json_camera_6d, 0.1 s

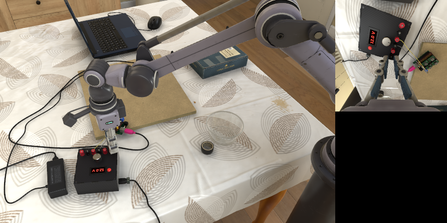R -150 89 824, 1 73 69, -37 -63 68, 14. Camera 715, -1 -72 -69
{"arm": {"position": [-0.150, 0.089, 0.824], "rotation": [-0.928, 0.263, -0.264, -0.373, -0.633, 0.679], "gripper": 0.014}}

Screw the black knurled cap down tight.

{"arm": {"position": [-0.153, 0.087, 0.827], "rotation": [-0.665, 0.517, -0.539, -0.747, -0.452, 0.487], "gripper": 0.014}}
